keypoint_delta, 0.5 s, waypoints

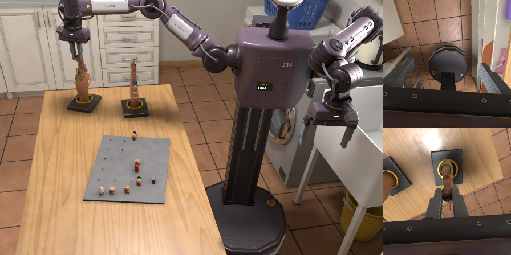R -431 705 1421, 0 100 0, -98 0 18, 16. L 415 645 840, 0 100 0, -100 0 0, 110. Base. Camera 1829, 3 59 81, 100 -6 0

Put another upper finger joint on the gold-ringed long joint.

R500507500485500503516500497 L500500500 B500500500
